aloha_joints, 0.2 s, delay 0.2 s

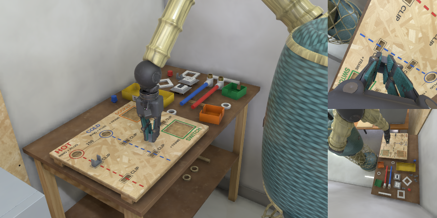R joints 133 4 40 118 -56 -38 -27, 570 60 100, 0 -1 -100, 97 23 0, 15. Torso joints 614. Base. Camera 10 809 739, 48 -72 -50, -84 -54 -3
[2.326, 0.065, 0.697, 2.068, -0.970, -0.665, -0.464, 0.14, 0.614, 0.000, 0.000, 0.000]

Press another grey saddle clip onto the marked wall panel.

[2.309, -0.091, 0.777, 1.953, -0.859, -0.679, -0.298, 0.00, 0.615, 0.000, 0.000, 0.000]
